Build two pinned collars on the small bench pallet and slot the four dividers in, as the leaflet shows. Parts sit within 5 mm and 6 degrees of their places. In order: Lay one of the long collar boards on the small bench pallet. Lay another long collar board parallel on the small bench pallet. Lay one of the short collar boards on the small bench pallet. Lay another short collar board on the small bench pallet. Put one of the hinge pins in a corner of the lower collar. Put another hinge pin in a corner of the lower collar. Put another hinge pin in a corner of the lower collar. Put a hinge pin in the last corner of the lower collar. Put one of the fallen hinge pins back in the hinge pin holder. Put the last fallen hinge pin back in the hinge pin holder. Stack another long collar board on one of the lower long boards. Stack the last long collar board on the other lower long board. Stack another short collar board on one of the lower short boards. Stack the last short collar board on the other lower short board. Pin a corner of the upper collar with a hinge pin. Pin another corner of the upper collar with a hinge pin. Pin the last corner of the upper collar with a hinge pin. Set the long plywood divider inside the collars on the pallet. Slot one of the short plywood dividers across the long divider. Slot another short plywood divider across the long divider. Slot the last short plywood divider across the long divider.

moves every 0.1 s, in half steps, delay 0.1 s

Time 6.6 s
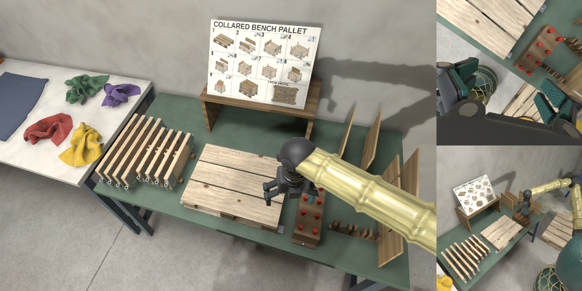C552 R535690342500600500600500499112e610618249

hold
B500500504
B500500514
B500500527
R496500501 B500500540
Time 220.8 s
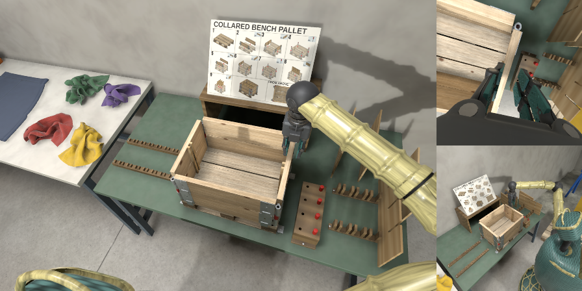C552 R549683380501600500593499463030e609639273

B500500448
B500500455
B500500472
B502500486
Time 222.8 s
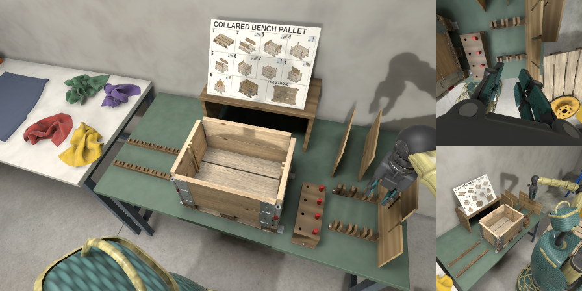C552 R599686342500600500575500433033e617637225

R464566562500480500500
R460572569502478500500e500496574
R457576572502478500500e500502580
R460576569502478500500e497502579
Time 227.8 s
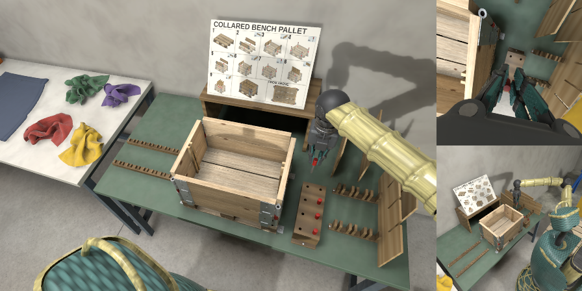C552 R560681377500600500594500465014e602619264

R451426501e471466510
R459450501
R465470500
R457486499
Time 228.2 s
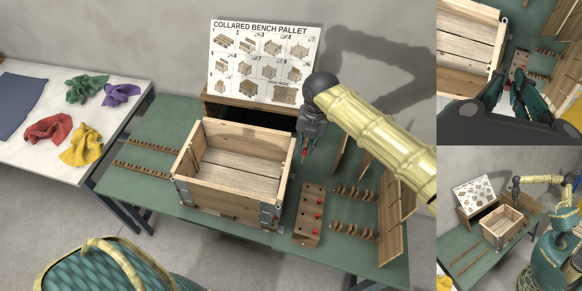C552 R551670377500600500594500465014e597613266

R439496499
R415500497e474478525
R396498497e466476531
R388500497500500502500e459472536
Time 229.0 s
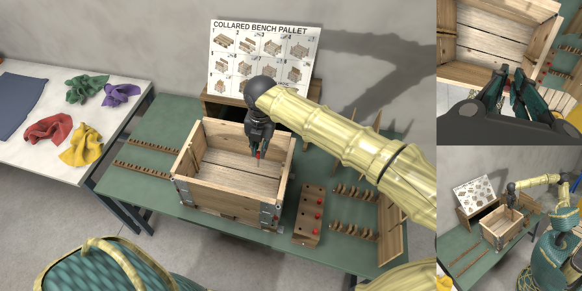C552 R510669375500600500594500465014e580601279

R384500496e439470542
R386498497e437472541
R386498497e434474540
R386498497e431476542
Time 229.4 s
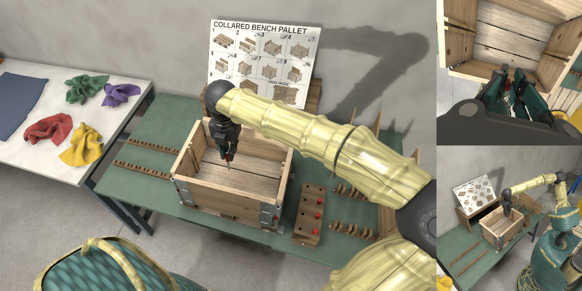C552 R485669374500600500594500465014e566594288

R386498497e429476541
R386500497e425478541
R388500497e424482538
R398500498e429486533
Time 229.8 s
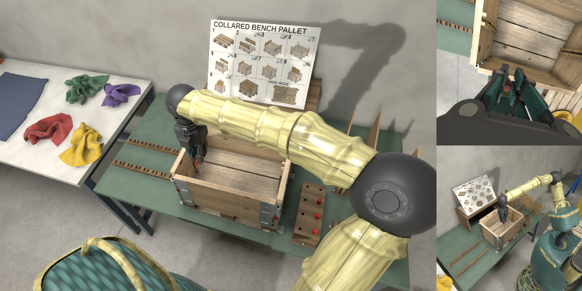C552 R461669373500600500594500465014e550589296

R412502499e438490529
R437504498e456494523
R459506499
R480508500
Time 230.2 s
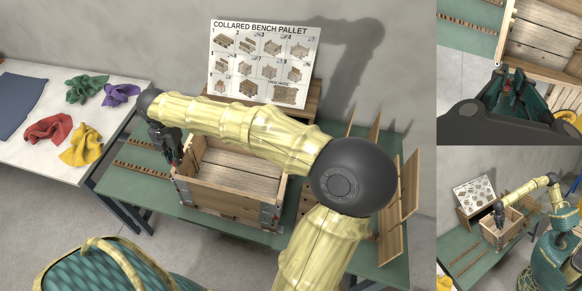C552 R446670373500600500594500465014e539587301

R492506500
hold
hold
R500500500
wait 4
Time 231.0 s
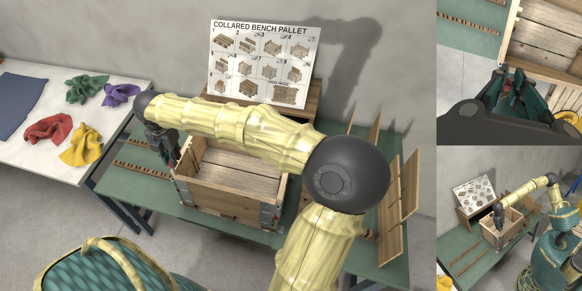C552 R445671373500600500594500465014e538587301

R500500500
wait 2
R488502506498500500500
R477506511
R468516515498500498500
R470524514498500498500e471510528
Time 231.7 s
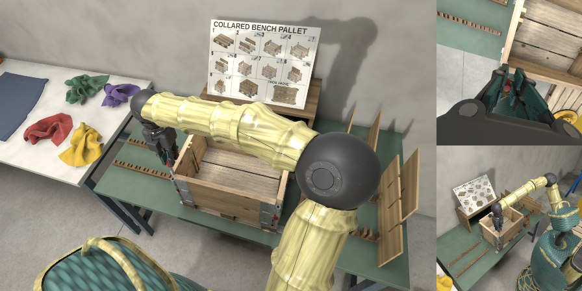C552 R441673375500600499594499465014e534588304

R482534508
R495538503
R500532500
R498526498
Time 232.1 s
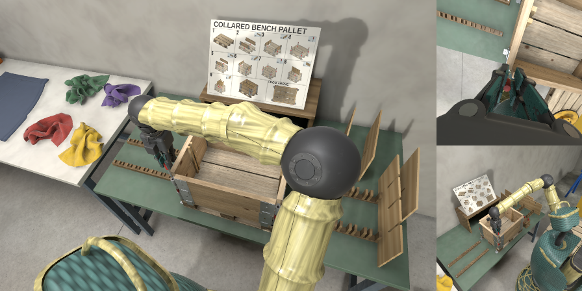C552 R439680376501600498594499465014e531590308

R498522500
R500520500e504508511
R500524500
R500532500
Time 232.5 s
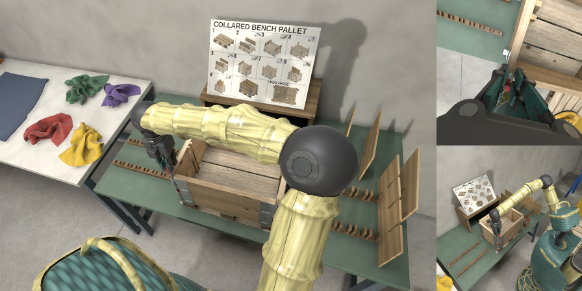C552 R439686376501600498594499465014e531591310

R500532498
R500524498
R500516500
R500512500
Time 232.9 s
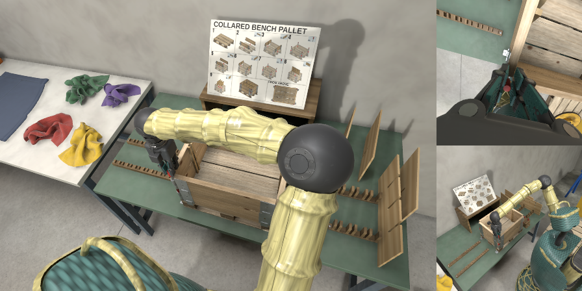C552 R439690376500600498594499465014e531592312

hold
R500512500
hold
hold
R500508500500500500511
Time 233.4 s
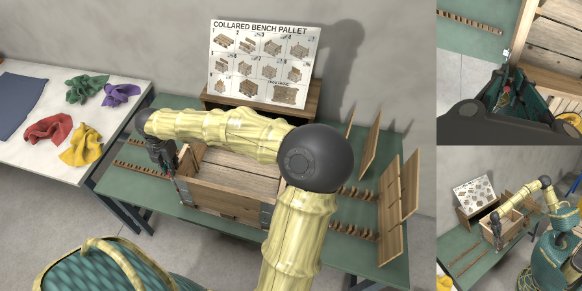C552 R439690376500600498594499465014e531592312

hold
hold
hold
hold
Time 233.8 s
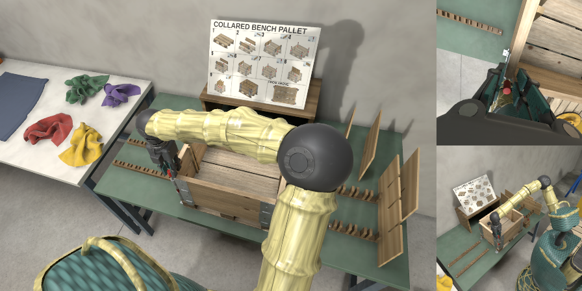C552 R439691376500600498594499465025e531592312

hold
hold
R500500500
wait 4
R500488500
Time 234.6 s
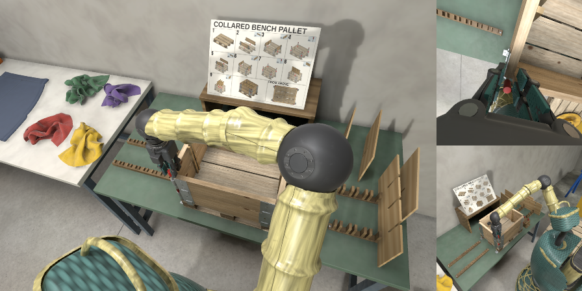C552 R439691376500600498594499465025e531592312

R498476500502500500500e504496491
R491474494504500501500e501494488
R483482486e492490490
R472492477e483490494
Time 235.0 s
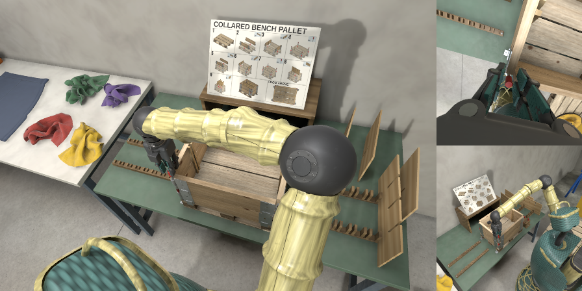C552 R437687375500600500594500465025e530591310

R465502474e478490497
R472510479e482496500
R484514488e489500504
R495518495e495502505
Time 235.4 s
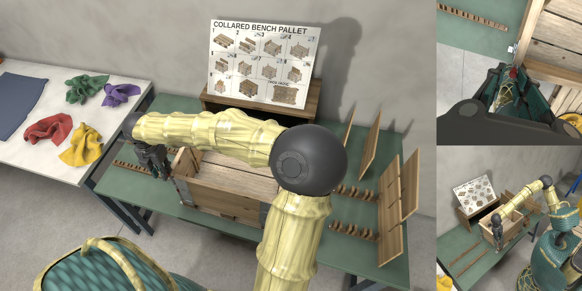C552 R431688370500600500594500465025e527589310

R498520498e498504508
R500520500
R500518500
R500502500
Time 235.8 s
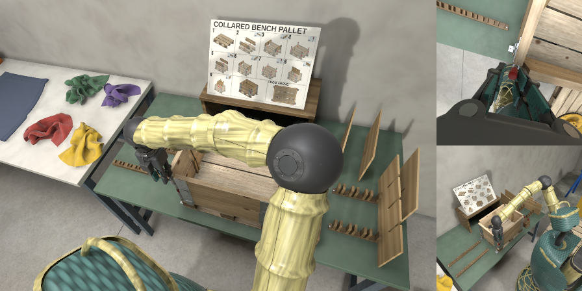C552 R431692370500600500594500465025e526590311

R503486503
R515480514
R528486523
R531492525e524508501
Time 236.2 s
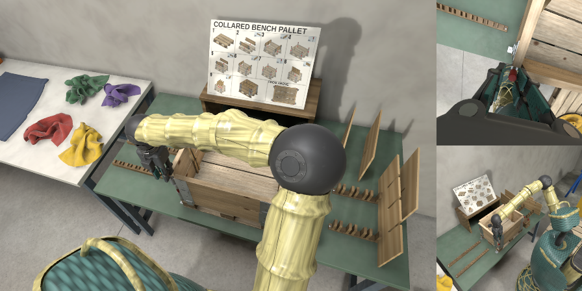C552 R434689373500600500594500465025e528590310

R528496521e521510505
R517498514e512506503
R508498508e504502499
hold
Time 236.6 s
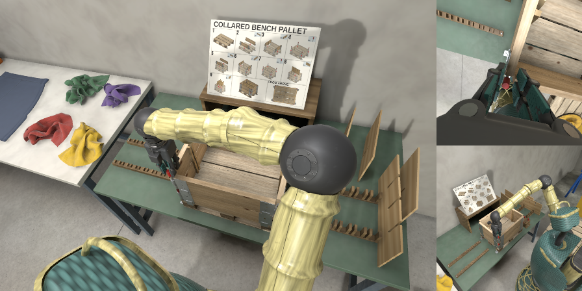C552 R439689376500600500594500465025e531592311

hold
hold
R500492498
R497484497
R484486488
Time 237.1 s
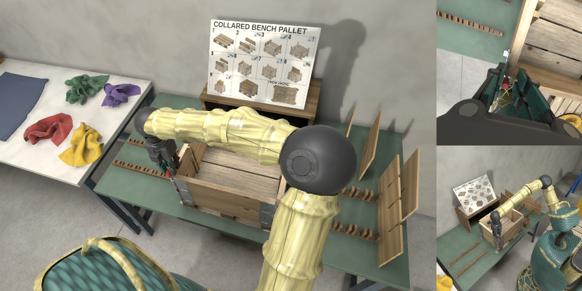C552 R439688376500600500594500465025e531591310

R472496479e484492496
R467502474e482492498
R470504477e482492498
R481510483e487496501
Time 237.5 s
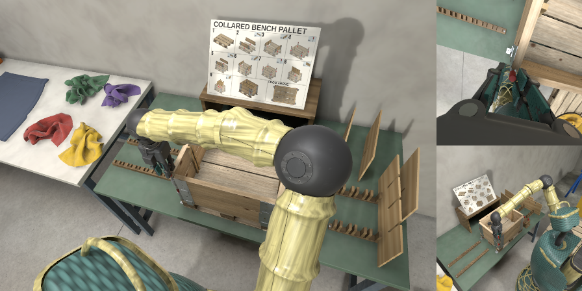C552 R433687372500600500594500465025e527589309

R491516494e495502505
R498518500500500500500e499504506
R500518500e499504506
R500518500e499504506
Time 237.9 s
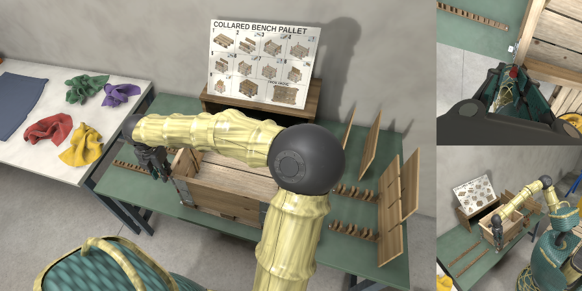C552 R432690370500600500594500465025e526590310

R500518500e499504506
R498514500e499504506
R498508500
R502490502
